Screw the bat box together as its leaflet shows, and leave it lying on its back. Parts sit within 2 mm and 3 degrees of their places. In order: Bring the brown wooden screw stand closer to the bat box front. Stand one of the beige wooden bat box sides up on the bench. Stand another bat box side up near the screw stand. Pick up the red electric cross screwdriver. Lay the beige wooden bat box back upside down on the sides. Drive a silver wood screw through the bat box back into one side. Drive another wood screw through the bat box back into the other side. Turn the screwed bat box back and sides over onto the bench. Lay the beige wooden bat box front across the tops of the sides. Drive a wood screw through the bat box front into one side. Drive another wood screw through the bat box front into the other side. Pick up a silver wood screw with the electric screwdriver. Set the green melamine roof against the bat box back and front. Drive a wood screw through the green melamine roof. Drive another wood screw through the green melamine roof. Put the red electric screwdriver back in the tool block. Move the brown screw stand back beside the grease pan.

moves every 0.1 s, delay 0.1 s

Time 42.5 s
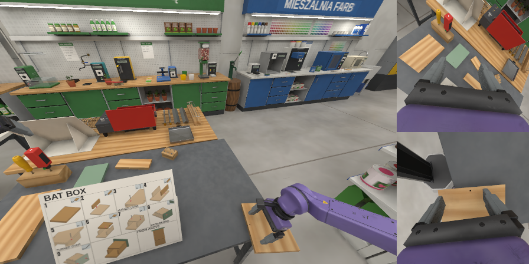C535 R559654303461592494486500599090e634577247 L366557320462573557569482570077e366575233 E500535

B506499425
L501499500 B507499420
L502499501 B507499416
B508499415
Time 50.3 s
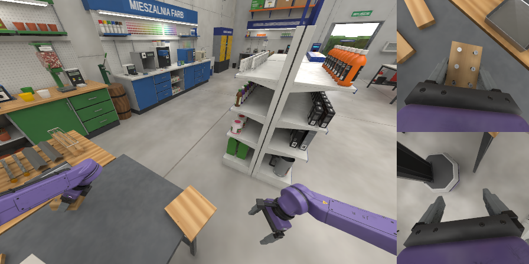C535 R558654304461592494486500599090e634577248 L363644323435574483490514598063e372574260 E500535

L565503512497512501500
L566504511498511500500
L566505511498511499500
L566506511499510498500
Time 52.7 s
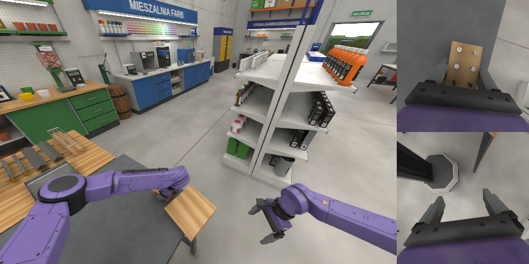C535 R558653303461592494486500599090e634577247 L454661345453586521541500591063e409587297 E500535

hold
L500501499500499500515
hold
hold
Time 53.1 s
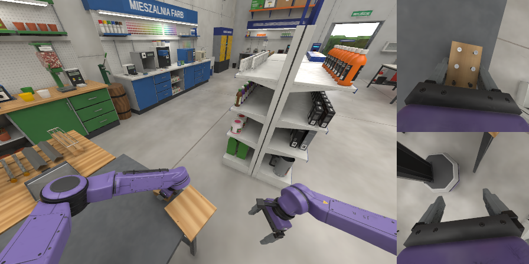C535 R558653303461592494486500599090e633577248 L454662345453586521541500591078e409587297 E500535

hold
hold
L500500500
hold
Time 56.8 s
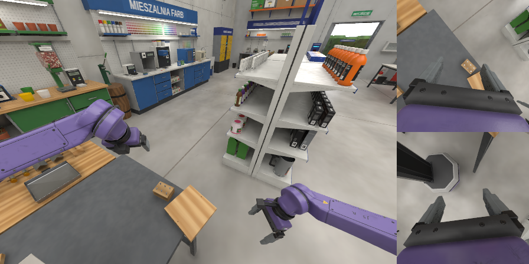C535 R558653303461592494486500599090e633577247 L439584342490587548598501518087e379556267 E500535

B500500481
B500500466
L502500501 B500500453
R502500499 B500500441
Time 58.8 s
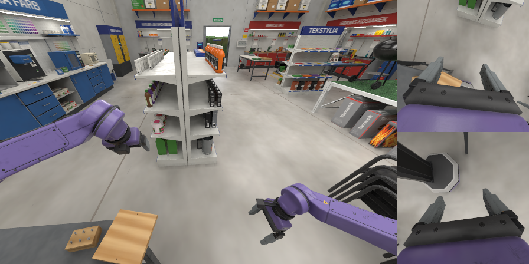C535 R558653303461592494486501599090e634576245 L439585342490587548598501518087e379556264 E500535

B455500500
B446500500
B439500500
B433500500
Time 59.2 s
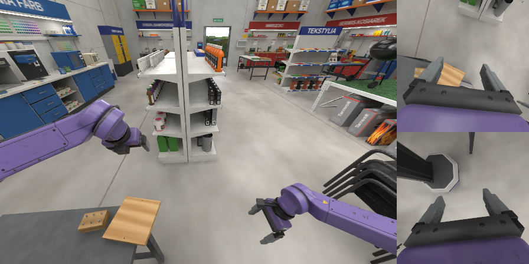C535 R558653303461592494486500599090e633577244 L439585342490587548598501518087e379556263 E500535

B429500500
B426500500
B426500500
B427500500
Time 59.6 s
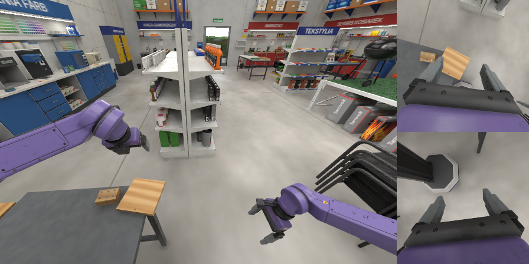C535 R558653303461592494486500599090e634577244 L439585342490587548598501518087e379556263 E500535

B430500500
B434500500
B440500500
B448500500
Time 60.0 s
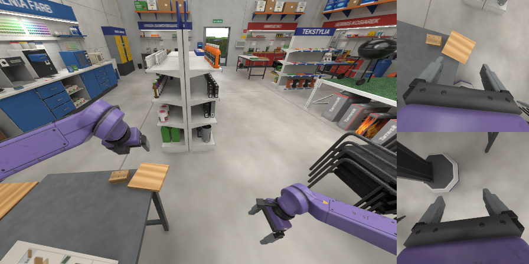C535 R558653304461592495486500599090e634577245 L439584342490587548598501518087e379556265 E500535

B457500500
B466500500
B476500500
B487500500
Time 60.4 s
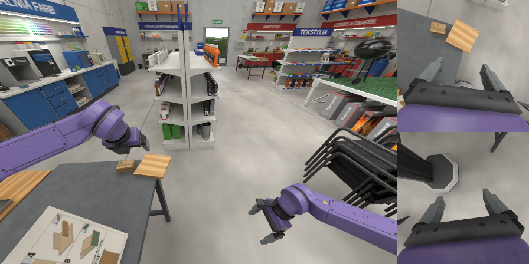C535 R558653304461592495486500599090e634577247 L439584342490587548598501518087e379557267 E500535

B496500503
B500500510
B501500522
B501500534
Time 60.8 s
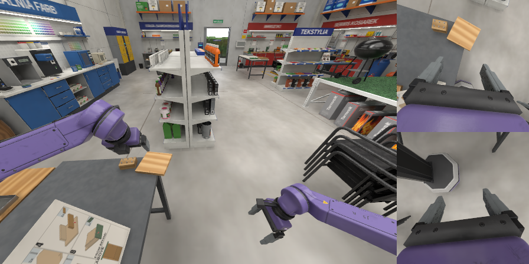C535 R558653303461592494486500599090e633577249 L439585342490587548598501518087e378556266 E500535

L498499498 B500500545
R498499499 B500500554
L498500499 B500500563
R499500501 B500500570
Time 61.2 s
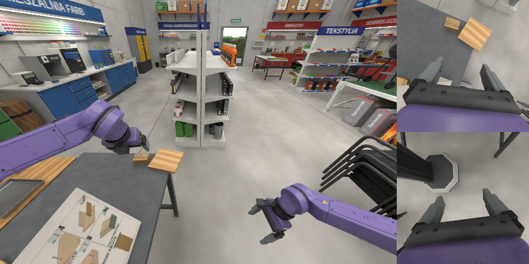C535 R558653304461592495486500599090e633577251 L439584342490587548598501518087e378556264 E500535

B500500577
B500500581
B500500585
L499500499 B500500586
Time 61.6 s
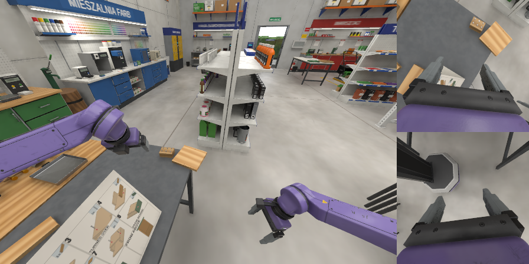C535 R558653304461592494486500599090e632576252 L438585342490587548598501518087e377557263 E500535

B500500586
B500500585
B500500582
B500500577
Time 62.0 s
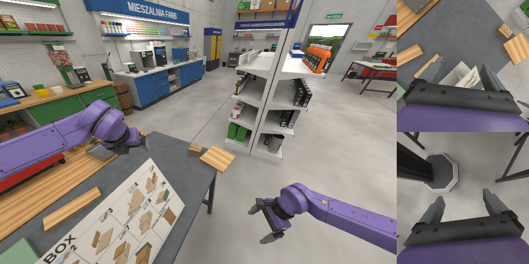C535 R558653304461592494486500599090e632576252 L438585342490587548598501518087e377557263 E500535

B500500570
B500500563
L501499500e500503503 B500500555
B500500545
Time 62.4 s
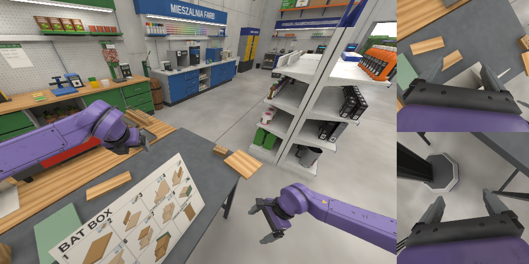C535 R558653304461592494486500599090e633576250 L438585342490587548598501518087e378557264 E500535

B500500535
R501501499 L501501500 B500500523
B500500512
R502500499 L503499500
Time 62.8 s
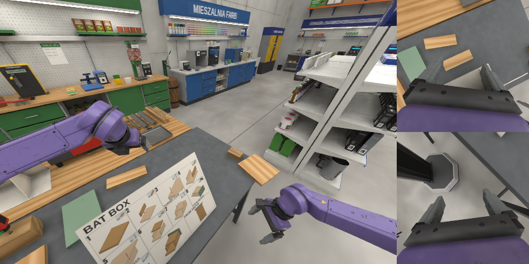C535 R558654304461592494486500599090e634576248 L438585342490587548598501518087e379558267 E500535

L502499500
hold
hold
hold
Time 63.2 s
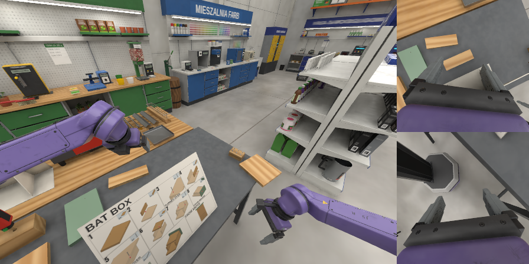C535 R558654303461592494486500599090e633577248 L439585342490587548598501518087e378558267 E500535

L495518499500508500500
L492536499499516500500
L488550499499521500500
L487551499499522500500
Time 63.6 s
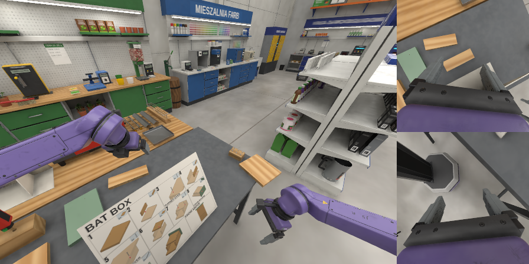C535 R558654304461592494486500599090e633577248 L437593342495587548600502507087e374564263 E500535

L487552498499523499500
L488551497499523499500
L488551497499523499500
L488551497500522500500
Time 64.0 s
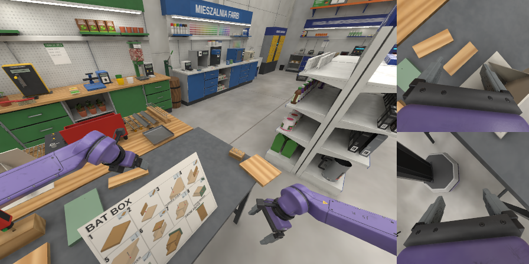C535 R558654303461592494486500599090e634577248 L433611341509588547598501479087e370572254 E500535

L487552498499522500500
L487551498499522500500
L487551497499523500500
L487550497499522500500
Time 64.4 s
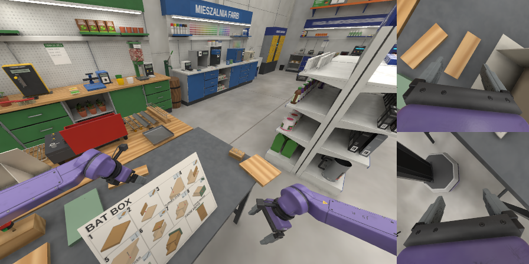C535 R558654304461592494486500599090e634577248 L428630341522589541588501452087e368576249 E500535

L487548497499521500500
L488542497500518499500
L492530498500513499500
L495518498500508500500
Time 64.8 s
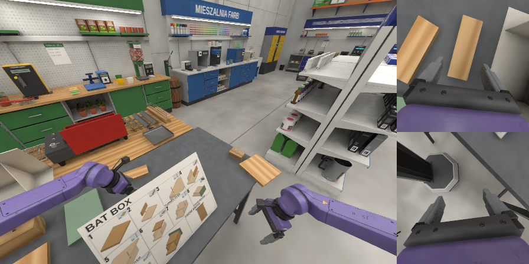C535 R558654303461592494486500599090e634577248 L424647339532589534573500432087e368578249 E500535

L498508499500504500500
hold
hold
hold
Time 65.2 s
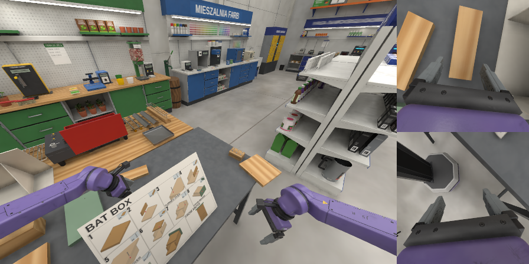C535 R558654304461592494486500599090e633577248 L423650339533589532569500428087e368579249 E500535

L505514503500501501500
L509528505
L509537505
L505534503
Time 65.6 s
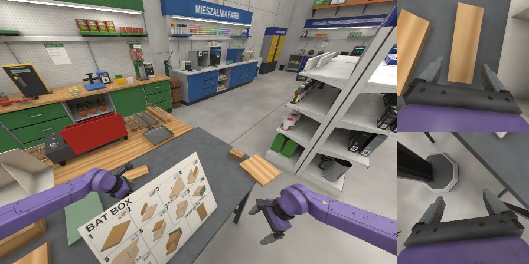C535 R558654304461592494486500599090e633577248 L425657341533589531569500427087e370580254 E500535

L502522500
L500510499
L500502499
hold
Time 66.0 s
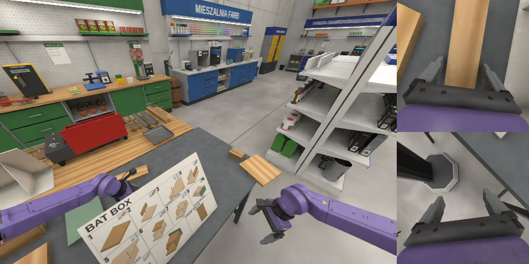C535 R558654304461592494486500599090e634577248 L426663341533589532569500427087e371581256 E500535

L500500500500500500460
L500500500500500500460
L500500500500500500460
L500500500500500500490
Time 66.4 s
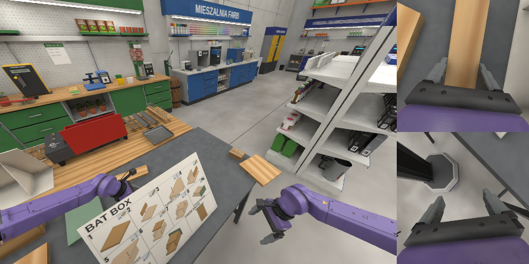C535 R558654304461592494486500599090e634577248 L426663341533589532569500428069e370581256 E500535

L500499500500500500490
L500499500500500500490
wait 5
R516492506493503500500 L500477500
R530483513486506500500 L501456501501501499500
R536470519481509500500 L502440507502503494500
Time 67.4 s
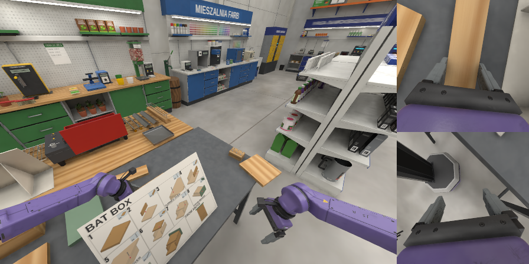C535 R563652305461591489489507599090e634576248 L426657341533589532569500427069e370579254 E500535

R530463520480509501465 L505441512503505488500
R520455521480509501500 L511441515505507486500
R512450522479509501500 L519441514506508487500e499496500
R502445523479508501500 L526441510506508491500e501495505
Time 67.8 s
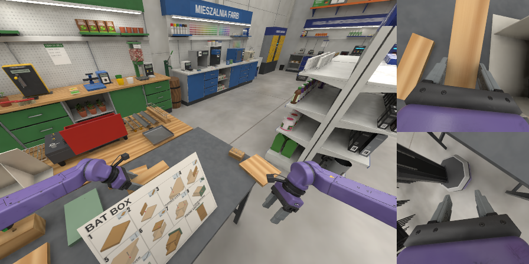C535 R572637313458586472500531595055e631570255 L429636345547582533563495422069e369577251 E500535

R495443522479508501500 L531441507506509493500e503495509
R487443521480507501500 L536442504506509495500
R480446519479508501500 L538445502506509496500
R472450518479507502500 L540448500506509497500
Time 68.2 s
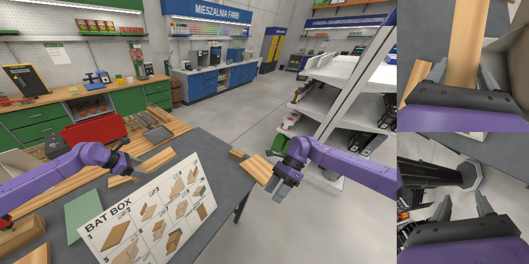C535 R568617320454577455509554584055e624561268 L441615347556576533554497416069e370574255 E500535

R467455516479507503500 L542449499507509498500
R461464514479507503500 L544451497507510499500
R458473511479507503500 L547453495508510500500
R456488507480506503500 L549457493508511501500
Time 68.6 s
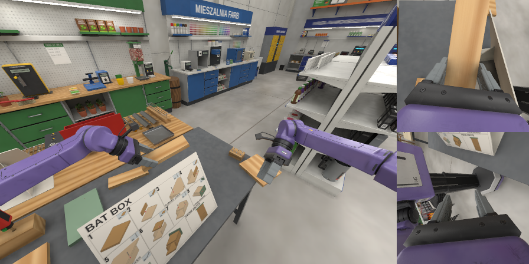C535 R555603325448562442513574566055e614557280 L457597347561573532543504410069e374569262 E500535

R458500503482505503500 L551461491509511501500
R468506500487504503500 L554467488509513503500
R480505500492502502500 L556473484511514504500e520486526
R491502500 L558483480512515506500
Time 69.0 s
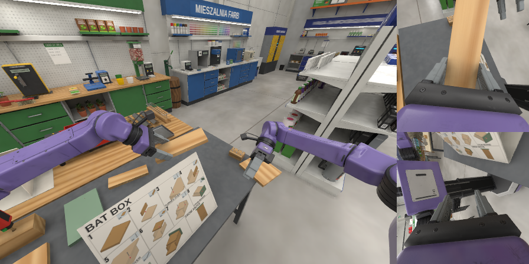C535 R543604326443549434514585551055e608559287 L476585343563572531528516405069e380563271 E500535

R497501500499501500500 L558491477513515506500
L555504475513515507500
L552515473513515508500
L547527472513514508500
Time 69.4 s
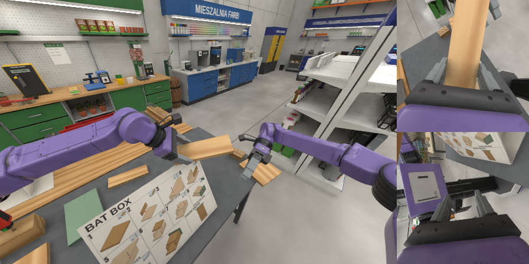C535 R542604326443549434515585550055e607560288 L496585335561573530508532406069e388558280 E500535

L542535471512514509500
L536542471512513508500
L531547472511513508500
L525548474510511507500
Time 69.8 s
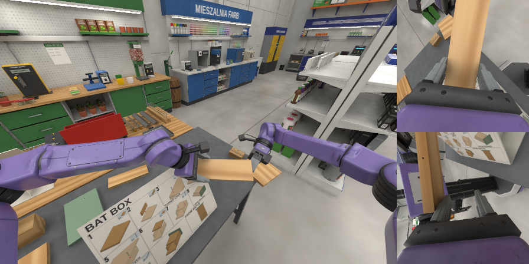C535 R542604326443549434515585551055e607560287 L510599325559574532490547412070e396557287 E500535

L519546477508510508500
L512535483505507507500
R499498500 L507523490503504505500
L503509496
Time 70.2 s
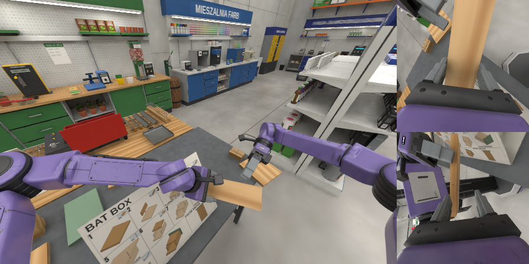C535 R542604326443549434514585551055e607560287 L516612319556576532477552418069e402558291 E500535

L501503498501500500500
hold
L500499500500500500500
hold
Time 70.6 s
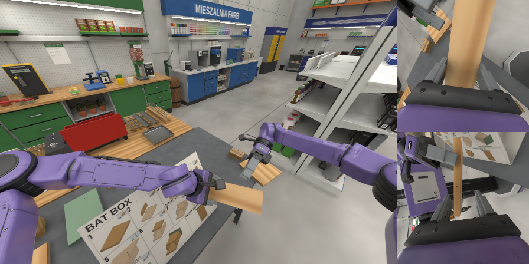C535 R542604326443549434515585550055e607560287 L516613318556576533477552418069e403558292 E500535

hold
hold
R495497492498504494500
R491496484496508488500
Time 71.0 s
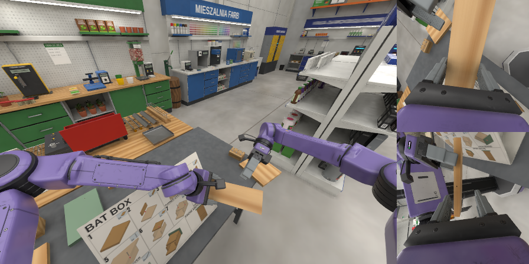C535 R542604326443549434516585550055e607559287 L516613318556576532477552418069e403558292 E500535

R486499477496509487500
R483506475497507490500
R480513475
R480517477 L499500500
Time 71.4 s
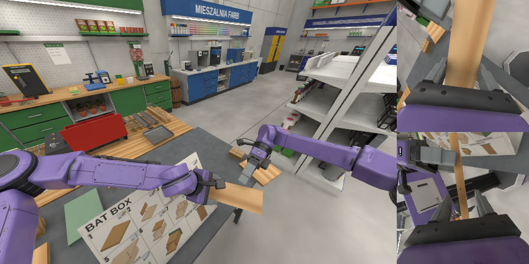C535 R536605317444554438532584544055e611557283 L516613319556576532477552418069e403558292 E500535

R486513485500500499500
R493507493
R498501498
hold
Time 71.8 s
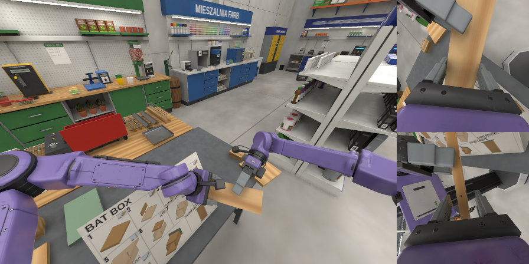C535 R533609313444555438533584544055e612558282 L516613318556576532477552418069e403558292 E500535

hold
hold
R500500500500500500460
R500500500500500500460
R500500500500500500460
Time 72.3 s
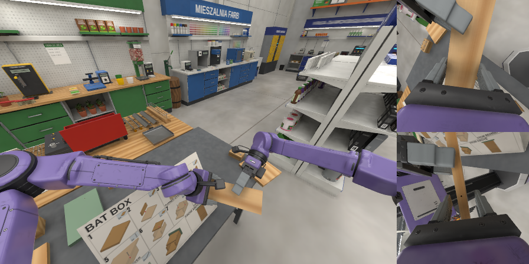C535 R533609313444555438533584544025e612558282 L516613318556576532477552418069e403558292 E500535

hold
hold
hold
L500500500500500500524
hold
